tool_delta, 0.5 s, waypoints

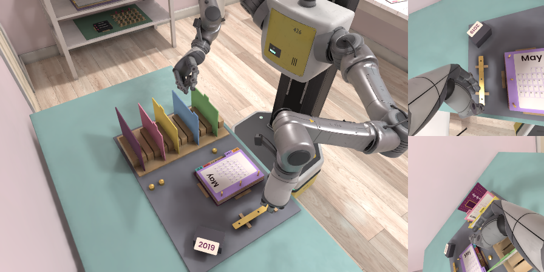R -44 636 770, 19 27 -95, -86 51 -2, 0, tips 17 39 134, 17 63 136, 7 47 80, -11 44 71. L 203 759 471, 24 83 50, 34 -56 76, 32, tips 15 -27 134, 25 -75 135, 7 -75 135, -11 -44 71. Base. Camera 853, 0 75 67, 100 -1 0

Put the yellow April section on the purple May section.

R510630425518466444499t500501500i499499500m500500500r500500500 L500500500500500500501t500500500i500500500m500499500r500500500 B500500500
